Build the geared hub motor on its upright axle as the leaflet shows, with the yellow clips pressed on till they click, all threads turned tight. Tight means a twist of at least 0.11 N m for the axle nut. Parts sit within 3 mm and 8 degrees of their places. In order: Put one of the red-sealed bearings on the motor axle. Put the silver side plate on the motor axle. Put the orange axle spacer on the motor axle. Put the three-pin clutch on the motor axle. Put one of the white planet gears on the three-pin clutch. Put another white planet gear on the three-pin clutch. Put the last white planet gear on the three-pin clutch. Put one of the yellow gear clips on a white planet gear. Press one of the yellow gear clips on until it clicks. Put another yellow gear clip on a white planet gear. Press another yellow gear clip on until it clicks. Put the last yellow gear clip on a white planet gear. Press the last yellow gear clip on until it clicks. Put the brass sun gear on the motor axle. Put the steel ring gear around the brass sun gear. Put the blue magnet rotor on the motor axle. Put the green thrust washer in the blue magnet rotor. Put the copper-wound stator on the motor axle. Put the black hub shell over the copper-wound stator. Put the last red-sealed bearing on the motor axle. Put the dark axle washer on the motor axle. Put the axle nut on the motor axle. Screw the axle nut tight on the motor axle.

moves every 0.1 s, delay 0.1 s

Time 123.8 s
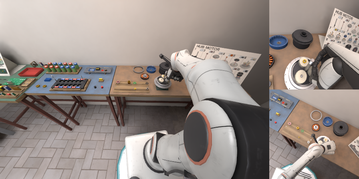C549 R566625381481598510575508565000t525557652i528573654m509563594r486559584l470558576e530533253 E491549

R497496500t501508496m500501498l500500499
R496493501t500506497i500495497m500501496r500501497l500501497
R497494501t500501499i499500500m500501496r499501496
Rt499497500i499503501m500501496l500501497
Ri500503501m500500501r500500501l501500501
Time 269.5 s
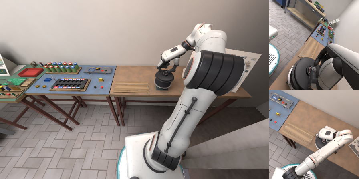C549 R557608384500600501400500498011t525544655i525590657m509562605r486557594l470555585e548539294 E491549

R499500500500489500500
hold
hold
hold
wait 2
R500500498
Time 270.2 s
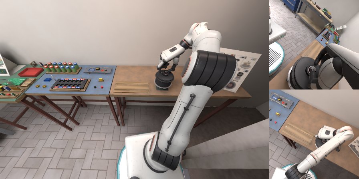C549 R556608384500600501401500485011t525543655i525590657m509562605r486557594l470555585e549541299 E491549

hold
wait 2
Ri501495500
hold
Ri501495500
Ri500495500
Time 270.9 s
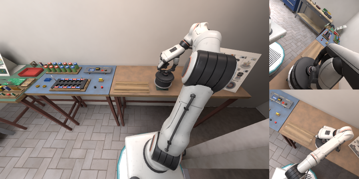C549 R556608384500600501401500485010t525543655i525587657m509562605r486557594l470555585e549541298 E491549

Ri500495500
Ri500495500
Ri501494500
Rt500504499i500497498
Rt501511496i502492495m500500497r500501497l501501497
Rt501517493i502487492m500500495r500500496l501501496
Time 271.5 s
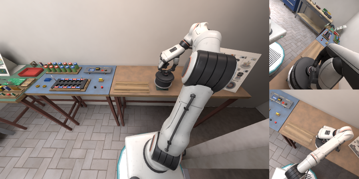C549 R556608384500600501401500485007t524543655i526580658m509562605r486557594l470555585e549541298 E491549

R500499499500503500500t502517493i503485492r500500496
R500499499500508500500t502516494m500500495r500500496l501501496
R500499499500512500500t502514495i503487493m500500496r500500496
R500499499500514500500t502514494i502486492m500500496r500501496l501501497
R500500498500514500500t502516493i501484491m500500496r500501496l500501497
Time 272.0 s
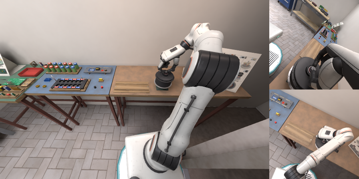C549 R556608384500600500400500495004t524546655i528581657m509562598r486557587l470557579e548540296 E491549

R500500498501513500500t503517492i501483490m500500496r499501496l500501497
R500500499501510500500t503517493m500500496r499501496l500501497
R500500499t504517493m500501496r499501497l500501497
R500500499500502500500
Rm500502498r500502498l500501498
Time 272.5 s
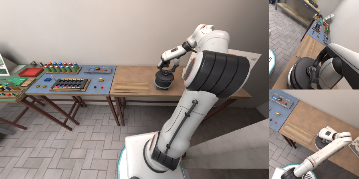C549 R557608384500600500401500514004t523546655i526581657m509562591r486558581l469559574e547538291 E491549

hold
Rt502509497i502491496m500500499r500501500l501500500
Rt499500500i500499500m500499501r500499501l500499501
Rt500499500i500501500
Rt500498500i500502500
Rt501498500i500502500
Rt500497500i499503500
Rt501494500i499509499m500499506r500498503l501498503
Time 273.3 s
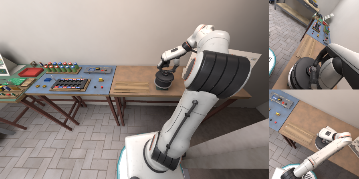C549 R557608384500600500401500515009t523543655i526583658m509563590r486559581l468559573e547538291 E491549

Rt501495500i499507499m500498510r500498509l502497505
Rt501499500m500499510l501498508
Rt501503500m500500508r500500504
Rm500500503r500500503l500500505
Rm500500503r500500503
